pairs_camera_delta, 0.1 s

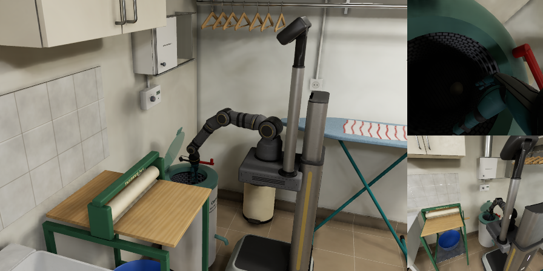R -58 277 2218, 1 98 -17, 15 17 97, 81, tips 13 -11 103, 18 89 104, 3 89 105. Camera 1683, 1 -93 -37

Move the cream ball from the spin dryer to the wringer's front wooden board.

position x=+0 y=+24 z=+10 thumb thumb_x=+0 thumb_y=+0 thumb_z=+0 index index_x=+0 index_y=+0 index_z=+0 middle middle_x=+0 middle_y=+0 middle_z=+0
